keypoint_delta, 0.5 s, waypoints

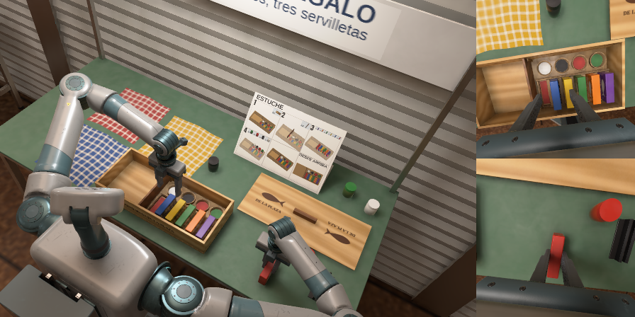R 224 1340 620, 0 100 0, 86 0 -51, 27. L -158 1246 877, 0 100 0, 87 0 -49, 70. Base. Camera 1390, 6 77 64, 100 -8 0

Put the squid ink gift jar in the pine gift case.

R500501500506500496494500503 L617508660501500501500500500 B500500500
